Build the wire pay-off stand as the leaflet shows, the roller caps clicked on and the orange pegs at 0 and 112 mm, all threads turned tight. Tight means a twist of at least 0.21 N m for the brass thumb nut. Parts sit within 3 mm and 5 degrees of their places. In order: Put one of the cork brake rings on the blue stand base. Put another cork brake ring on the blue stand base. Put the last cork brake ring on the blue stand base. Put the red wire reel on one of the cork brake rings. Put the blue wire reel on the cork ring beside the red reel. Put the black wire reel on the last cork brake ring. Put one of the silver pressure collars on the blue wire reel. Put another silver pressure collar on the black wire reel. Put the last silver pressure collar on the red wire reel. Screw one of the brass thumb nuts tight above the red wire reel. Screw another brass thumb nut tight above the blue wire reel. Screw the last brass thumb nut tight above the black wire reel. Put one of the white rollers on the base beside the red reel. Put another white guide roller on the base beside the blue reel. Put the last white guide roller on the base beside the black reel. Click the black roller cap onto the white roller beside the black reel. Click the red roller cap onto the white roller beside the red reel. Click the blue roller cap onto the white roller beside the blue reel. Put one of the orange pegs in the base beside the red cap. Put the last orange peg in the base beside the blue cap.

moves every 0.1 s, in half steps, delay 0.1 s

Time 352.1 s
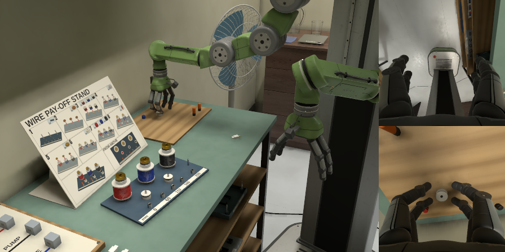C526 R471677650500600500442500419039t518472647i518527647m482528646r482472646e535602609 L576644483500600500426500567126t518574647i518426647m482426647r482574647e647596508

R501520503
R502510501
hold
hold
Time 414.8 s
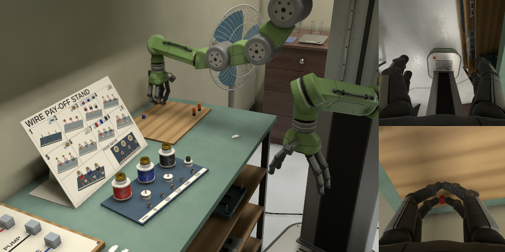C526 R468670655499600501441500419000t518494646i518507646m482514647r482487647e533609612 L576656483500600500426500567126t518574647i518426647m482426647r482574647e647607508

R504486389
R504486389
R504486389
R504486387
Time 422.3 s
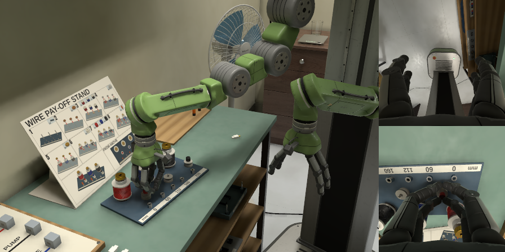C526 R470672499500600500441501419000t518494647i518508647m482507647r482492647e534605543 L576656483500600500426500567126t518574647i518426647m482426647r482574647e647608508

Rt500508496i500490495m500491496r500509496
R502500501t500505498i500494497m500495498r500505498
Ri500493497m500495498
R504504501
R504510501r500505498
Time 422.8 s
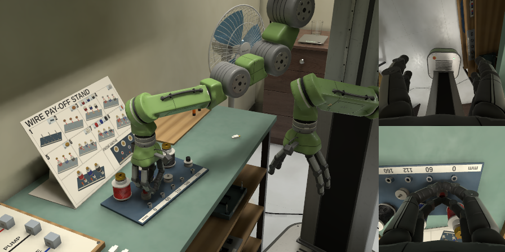C526 R470672499500600501441501419000t518495647i518507647m482506647r482493647e534605543 L576656483500600500426500567126t518574647i518426647m482426647r482574647e647608508

R502512501t500504498i500494498m500495498
R504516501r500505498
R504516501m500496498r500505498
Ri500494497
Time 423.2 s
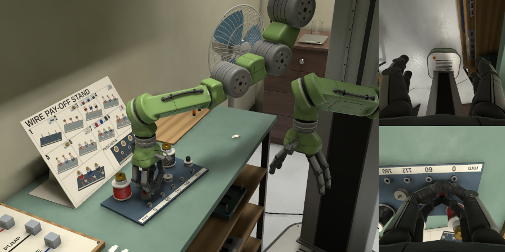C526 R471673499499600500441500419000t518495647i518507647m482506646r482493646e534606543 L576656483500600500426500567126t518574647i518426647m482426647r482574647e647608508

Rt500503498
hold
Rt500503498i500495498r500505499
R502506501t500498499i500500499m500501500r500501500
R502500501t500490500i500509500m500509501r500493501
R502496501t500485500i500514500m500514501r500488501
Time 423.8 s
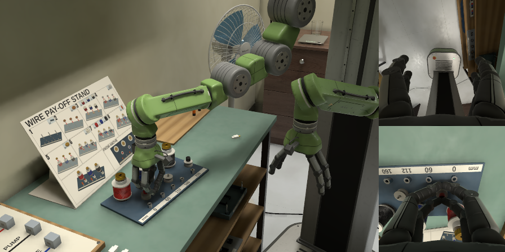C526 R471673499499600501441500419000t518494646i518507647m482506646r482492646e534606543 L576656483500600500426500567126t518574647i518426647m482426647r482574647e647608508

R503492503m500514501r500487501
hold
Rm500504500r500496500
Ri500501500m500501500r500499500
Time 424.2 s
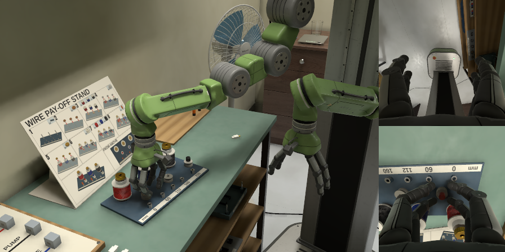C526 R470672499500600501441501419025t518479646i518520647m482520647r482480647e534605543 L576656483500600500426500567126t518574647i518426647m482426647r482574647e647608509

R502502501
R503506499t500501500i500499500
R502510501
R502514501
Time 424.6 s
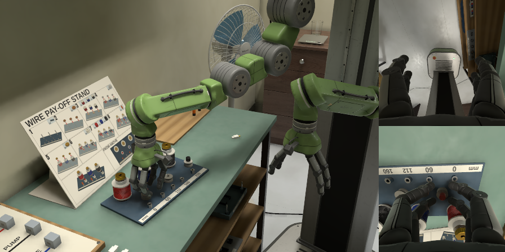C526 R471673499500600501441501419026t518479646i518521647m482520647r482479647e534606543 L576656483500600500426500567126t518574647i518426647m482426647r482574647e647608508

R502516501
hold
hold
R504500501
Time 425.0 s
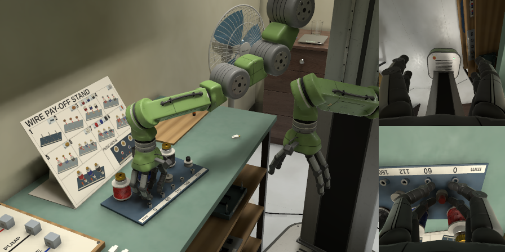C526 R470676499500600501441501419024t518480646i518520647m482520647r482479647e534606543 L576656483500600500426500567126t518574647i518426647m482426647r482574647e647608508

hold
R502498501t500502500i500497500m500497500r500503500
Rt500504500i500495500m500495500r500506500
Rt500504500m500495500
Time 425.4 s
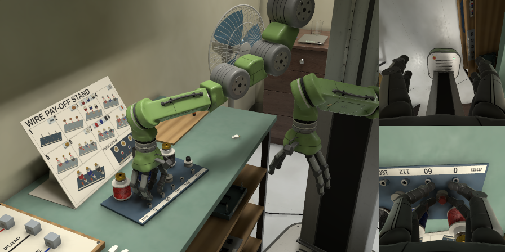C526 R471676499500600500441501419023t518480646i518519647m482520647r482480647e534606543 L576656483500600500426500567126t518574647i518426647m482426647r482574647e647608508

Rt500504500i500495500m500495500r500506500
Rt500504500i500495500m500495500r500506500
Rt500504500i500495500m500495500r500506500
Rt500504500i500495500m500500499r500501499
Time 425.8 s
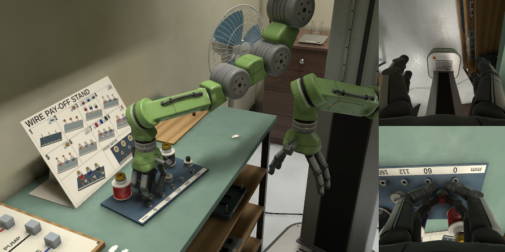C526 R470676499500600500441501419012t518486646i518514647m482515647r482486647e534606543 L576656483500600500426500567126t518574647i518426647m482426647r482574647e647608508

Rt500504500i500495500m500500499r500500499
Rt500504500i500495500
Rt500504500i500495500
Rt500504500i500496500
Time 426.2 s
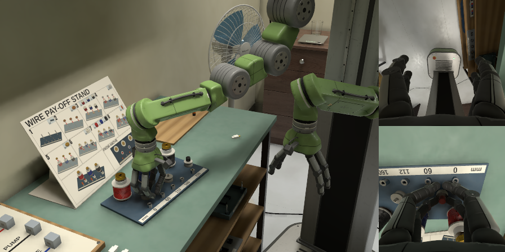C526 R471676499500600501441501419001t518491646i518508647m482515647r482485647e534606543 L576656483500600500426500567126t518574647i518426647m482426647r482574647e647608509

Rt500501500i500499499r500502499
Rt500503498i500494497m500493498r500508497
R502496501t500502498i500495497m500494498r500507498
R502494501r500506498
R502492501t500502499
R502492501
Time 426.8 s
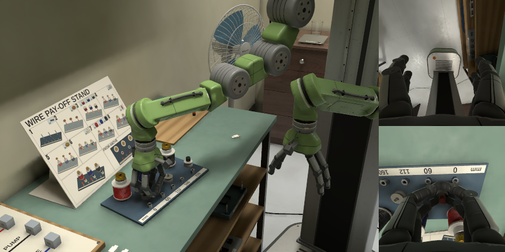C526 R471676499500600500441501419000t518492646i518505646m482514647r482486647e534606543 L576656483500600500426500567126t518574647i518426647m482426647r482574647e647608508

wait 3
R502498501
R502500501
hold
hold
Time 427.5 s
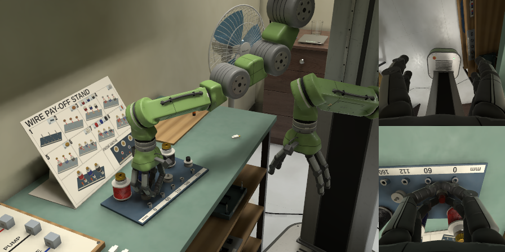C526 R470676499500600500441501419000t518492646i518505646m482514646r482486647e534606543 L576656483500600500426500567126t518574647i518426647m482426647r482574647e647608508

hold
Rt500499500i500501499m500498499r500502499
Rt500492501i500509501m500503500r500497500
Rt500488501i500514501m500506500r500494500
R504498501i500513501r500494500
hold
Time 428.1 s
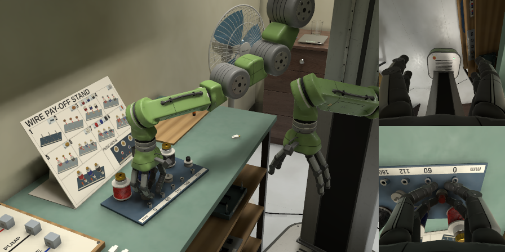C526 R470676499500600500441501419015t518483647i518515647m482517646r482483647e534606543 L576656483500600500426500567126t518574647i518426647m482426647r482574647e647608508

Rr500498500
hold
R502496501
R502488501
R502474501
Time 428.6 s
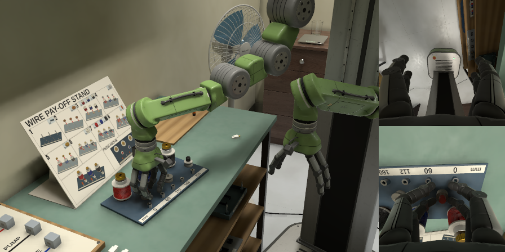C526 R471676499500600500441501419024t518480647i518520647m482520646r482480647e534606543 L576656483500600500426500567126t518574647i518426647m482426647r482574647e647608508

R502444501
R503416503
R504406514
R502414530e503476516
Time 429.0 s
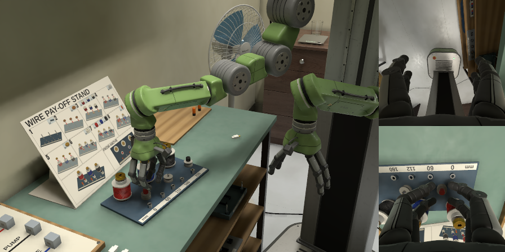C526 R470665500500600500441500419024t518480647i518520647m482520646r482480647e534603544 L576656483500600500426500567126t518574647i518426647m482426647r482574647e647608509

R502446562e508498532
R502478589
R504502607501500498500
R504510613
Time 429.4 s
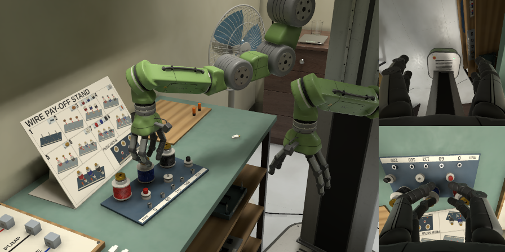C526 R471653514499600500441499419024t518480647i518520647m482520646r482480647e538603554 L576656483500600500426500567126t518574647i518426647m482426647r482574647e647607509

R503514615
R502516614
R504516613
R504514613
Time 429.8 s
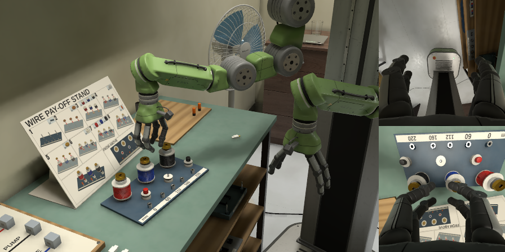C526 R471655536500600499441499419024t518480647i518520647m482520646r482480647e542607563 L576656483500600500426500567126t518574647i518426647m482426647r482574647e647607508

R502514613
R500514612
R496514613e502518537
R492514611e496520537 Le498502499
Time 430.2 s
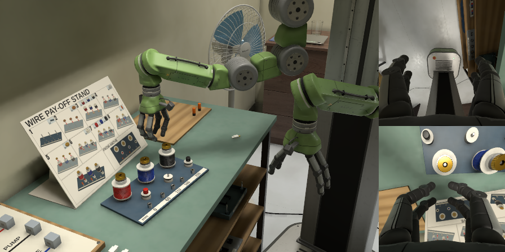C526 R470659563500600499441500419024t518480647i518520647m482520646r482480647e545612575 L576656483500600500426500567126t518574647i518426647m482426647r482574647e647608508

R490514611
R484512609
R481512607
R478512609
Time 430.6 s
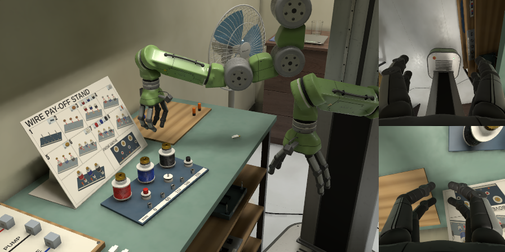C526 R468662584501600499441500419024t518480647i518520647m482520646r482480647e543614581 L576656483500600500426500567126t518574647i518426647m482426647r482574647e647607508

R478514609
R477512611
R476512608
R474512607
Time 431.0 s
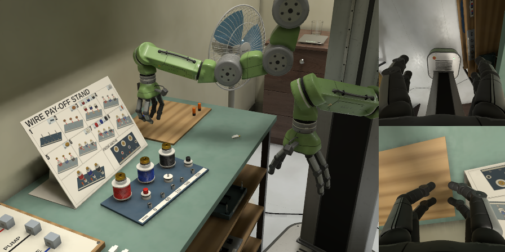C526 R462666608501600499441500419024t518480647i518520647m482520646r482480647e536613590 L576656483500600500426500567126t518574647i518426647m482426647r482574647e647608508

R476512608
R477512606
R479512592
R484512573
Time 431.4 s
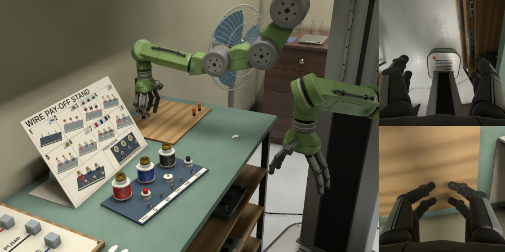C526 R456670634501600499441500419024t518480647i518520647m482520646r482480647e526605605 L576656483500600500426500567126t518574647i518426647m482426647r482574647e647608508

R490518543
R496522518
R499514502
hold
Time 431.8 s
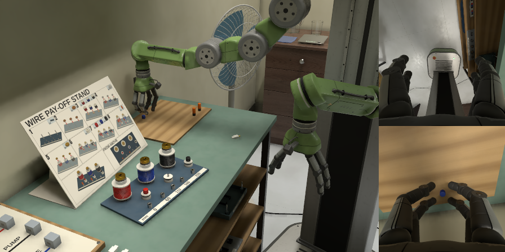C526 R454674642501600500441500419024t518480647i518520647m482520646r482480647e523603609 L576656483500600500426500567126t518574647i518426647m482426647r482574647e647608508

hold
hold
hold
R502516501
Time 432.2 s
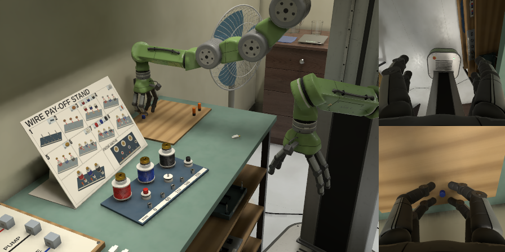C526 R454674642500600500441500419024t518480647i518520647m482520646r482480647e523604608 L576656483500600500426500567126t518574647i518426647m482426647r482574647e647608508

R501532498
R501532498
R501520498
R504510499
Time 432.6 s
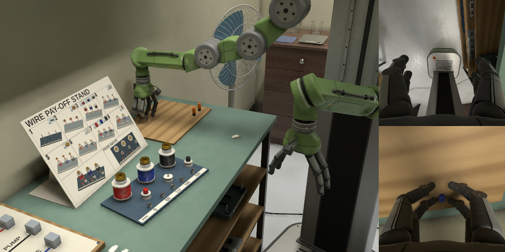C526 R454681642501600500441500419024t518480647i518520647m482520646r482480647e522604609 L576656483500600500426500567126t518574647i518426647m482426647r482574647e647608508

hold
R504498501499500502500
R502498501
hold
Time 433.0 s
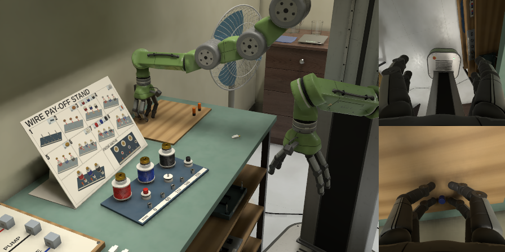C526 R454681642500600500441500419024t518480647i518520647m482520646r482480647e522604609 L576656483500600500426500567126t518574647i518426647m482426647r482574647e647608508

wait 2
Rt500506500i500495500m500496500r500505500
hold
Rt500506500i500495500m500496500r500505500
Rt500506500i500495500m500496500r500505500
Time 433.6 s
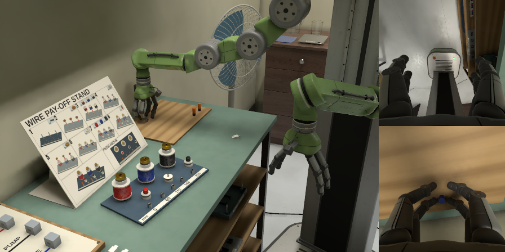C526 R454681642500600500441500419015t518485647i518516647m482517646r482484647e522604609 L576656483500600500426500567126t518574647i518426647m482426647r482574647e647608508

Rt500506500i500495500m500496500r500505500
Rt500506500i500495500m500495500r500505500
Rt500506500i500494500m500501500r500500499
Rt500505500i500494500m500501500
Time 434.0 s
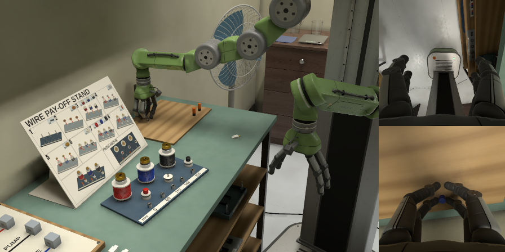C526 R454681642500600500441500419003t519492647i518511647m482515647r482486647e522604609 L576656483500600500426500567126t518574647i518426647m482426647r482574647e647608508

Ri500494499r500500499
Rt500504498i500495498m500493498r500507498
Rt500510494i500486492m500483493r500516494
Rt500516491i500478487m500475488r500524489
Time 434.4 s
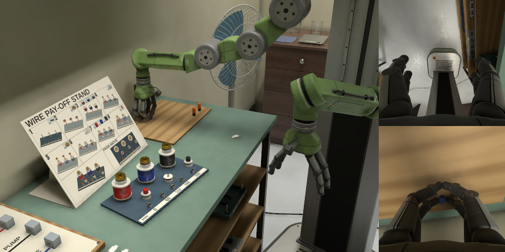C526 R454681642500600500441500419000t519495647i518508647m482515647r482487646e522604609 L576656483500600500426500567126t518574647i518426647m482426647r482574647e647608508

R503488499t500516491i500477487m500475488r500525488
R503472499
R506458489
R512452470
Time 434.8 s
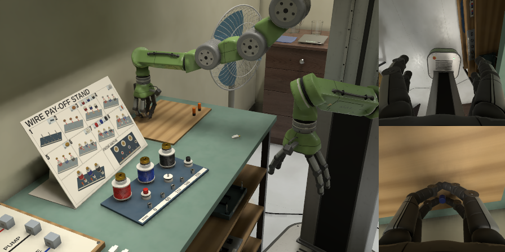C526 R453678642500600500441500419000t519496646i518507646m482513646r482488646e523604609 L576656483500600500426500567126t518574647i518426647m482426647r482574647e647608508

R519458445t500512493i500482490m500479491r500520491
R526470418t500505497i500492496m500489496r500511496e532532454
R529478402t500500499i500499499m500495499r500504499e537538447
R530482398t500500499
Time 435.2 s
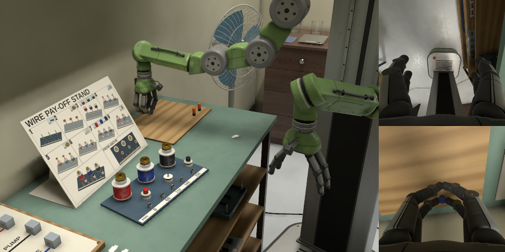C526 R457670631499600500441500419000t519496646i518507646m482514646r482488646e529609601 L576656483500600500426500567126t518574647i518426647m482426647r482574647e647607508

R531482396r500505498
R531482396m500494498
R530482398
R530482398
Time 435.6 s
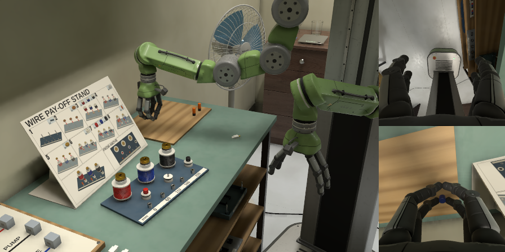C526 R464666606499600501441500419000t518494646i518508646m482515647r482487647e540615588 L576656483500600500426500567126t518574647i518426647m482426647r482574647e647607508

R531480396
R531482396
R530482398
R531482396t500502499
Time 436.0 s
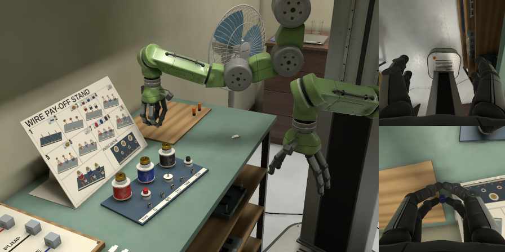C526 R470662584499600501441500419000t518494646i518508646m482515647r482487647e547615579 L576656483500600500426500567126t518574647i518426647m482426647r482574647e647607508

R531480396
R531480396i500497499
R531482396
R530482398
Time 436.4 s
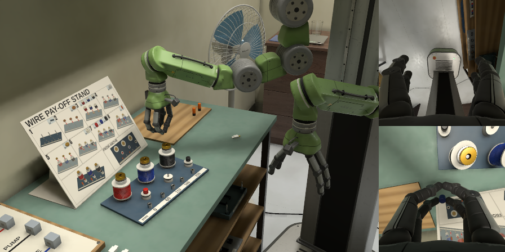C526 R475658565499600501441500419000t518494645i518508646m482515647r482487647e550613574 L576656483500600500426500567126t518574647i518426647m482426647r482574647e647607508

R530480398
R530482398
R529484400e499490466
R529486402t500503500
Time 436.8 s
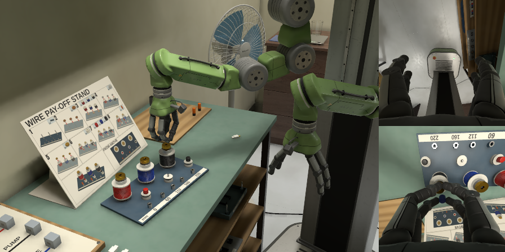C526 R481655542499600501441500419000t518494645i518508646m482515647r482487647e552610567 L576656483500600500426500567126t518574647i518426647m482426647r482574647e647607508

R524498415
R519516439t500503499
R513534462
R508544482
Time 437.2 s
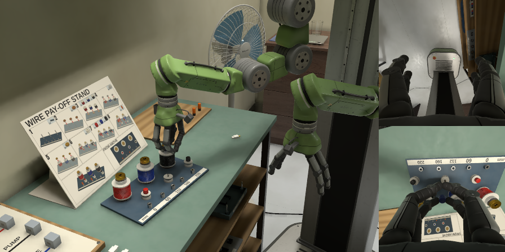C526 R486655525500600501441500419000t518495646i518508646m482515647r482487647e552609561 L576656483500600500426500567126t518574647i518426647m482426647r482574647e647607508

R504548493t500502499
R503548499
R502544501
R502536501
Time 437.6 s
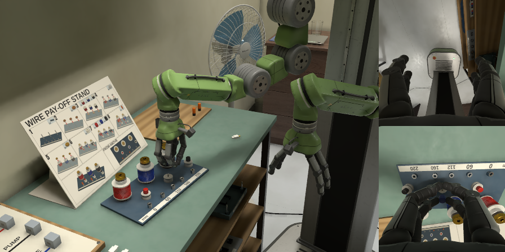C526 R487667522500600500441500419000t518495646i518508646m482515647r482487647e553614560 L576656483500600500426500567126t518574647i518426647m482426647r482574647e647607508

R502524501
hold
hold
hold
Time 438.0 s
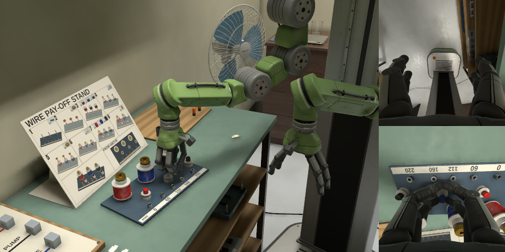C526 R487671522500600500441500419000t518495646i518508646m482515647r482487647e553616561 L576656483500600500426500567126t518574647i518426647m482426647r482574647e647607508

hold
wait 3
R499502502
R497508503
R499512502
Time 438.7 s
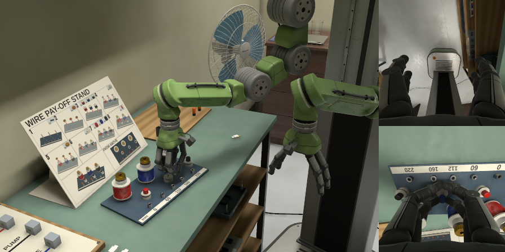C526 R486672522500600500441500419000t518495646i518508646m482515647r482487647e553616561 L576656483500600500426500567126t518574647i518426647m482426647r482574647e647607508

R502512501
R502510501
R502508501
R502510501
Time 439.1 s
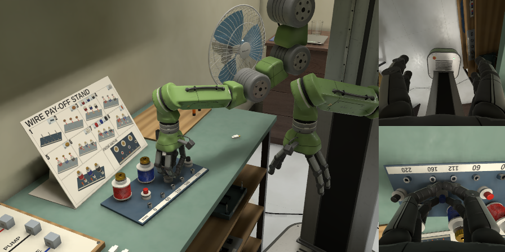C526 R486674522500600500441500419000t518495646i518508646m482515647r482487647e553617561 L576656483500600500426500567126t518574647i518426647m482426647r482574647e647607508

R502508501
R502504501
hold
hold
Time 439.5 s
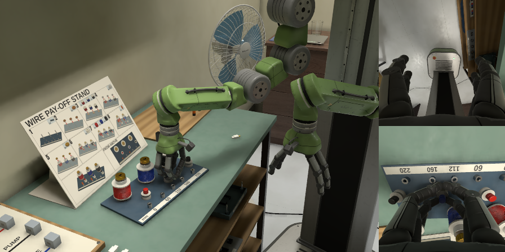C526 R486676522500600500441500419000t518495646i518508646m482514647r482487647e553618561 L576656483500600500426500567126t518574647i518426647m482426647r482574647e647607508

Rt500501499i500498499m500495498r500505498
R502498501t500495500i500503500m500499499r500501499
Rt500489501i500509501m500502500r500497500
Rt500488501i500510501m500503500r500495500
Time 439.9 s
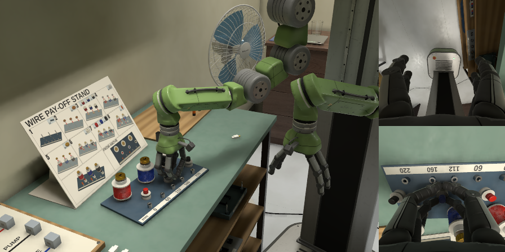C526 R486676522500600500441500419001t518492646i518509646m482515647r482486647e553618561 L576656483500600500426500567126t518574647i518426647m482426647r482574647e647607508

Rm500503500
hold
Ri500501500r500499500
hold
R502494501
